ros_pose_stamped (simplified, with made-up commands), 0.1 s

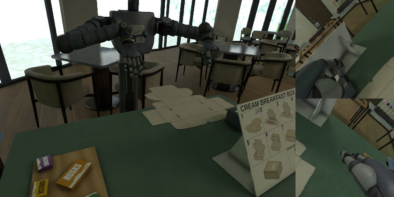R 496 -118 1028, 0 0 -100, 100 0 0, 17, tips 58 97 82, 27 134 107, 4 124 122, -17 127 112, -39 117 92. L 529 289 1049, 17 -4 -98, -96 20 -18, 0, tips 32 -78 94, 29 -110 122, 5 -40 64, -10 -37 59, -22 -37 54. Base. Camera 1348 -348 1311, -84 31 -44, 33 94 3
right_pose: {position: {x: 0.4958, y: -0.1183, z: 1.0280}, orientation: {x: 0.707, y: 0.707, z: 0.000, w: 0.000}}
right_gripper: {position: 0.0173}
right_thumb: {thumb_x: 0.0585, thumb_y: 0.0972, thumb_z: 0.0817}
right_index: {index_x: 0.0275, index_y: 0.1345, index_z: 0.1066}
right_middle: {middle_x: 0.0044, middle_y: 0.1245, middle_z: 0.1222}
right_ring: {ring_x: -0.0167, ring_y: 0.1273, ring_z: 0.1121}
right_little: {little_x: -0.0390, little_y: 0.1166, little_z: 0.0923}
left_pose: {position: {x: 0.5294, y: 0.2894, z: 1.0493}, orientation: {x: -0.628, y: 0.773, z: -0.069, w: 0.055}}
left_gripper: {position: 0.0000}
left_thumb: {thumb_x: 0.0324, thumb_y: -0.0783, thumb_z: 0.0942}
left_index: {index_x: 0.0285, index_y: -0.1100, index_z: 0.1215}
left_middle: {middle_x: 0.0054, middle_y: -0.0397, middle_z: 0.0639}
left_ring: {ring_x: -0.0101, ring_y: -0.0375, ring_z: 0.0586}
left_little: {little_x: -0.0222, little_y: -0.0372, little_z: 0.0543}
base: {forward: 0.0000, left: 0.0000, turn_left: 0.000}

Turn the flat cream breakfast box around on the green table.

right_pose: {position: {x: 0.4957, y: -0.1183, z: 1.0279}, orientation: {x: 0.707, y: 0.707, z: 0.000, w: 0.000}}
right_gripper: {position: 0.0000}
right_thumb: {thumb_x: 0.0345, thumb_y: 0.0812, thumb_z: 0.0937}
right_index: {index_x: 0.0295, index_y: 0.1125, index_z: 0.1206}
right_middle: {middle_x: 0.0054, middle_y: 0.0395, middle_z: 0.0682}
right_ring: {ring_x: -0.0097, ring_y: 0.0363, ring_z: 0.0701}
right_little: {little_x: -0.0230, little_y: 0.0356, little_z: 0.0723}
left_thumb: {thumb_x: 0.0332, thumb_y: -0.0781, thumb_z: 0.0942}
left_index: {index_x: 0.0284, index_y: -0.1098, index_z: 0.1216}
left_middle: {middle_x: 0.0054, middle_y: -0.0397, middle_z: 0.0638}
left_ring: {ring_x: -0.0103, ring_y: -0.0376, ring_z: 0.0587}
left_little: {little_x: -0.0222, little_y: -0.0372, little_z: 0.0550}
base: {forward: 0.0001, left: 0.0000, turn_left: 0.000}
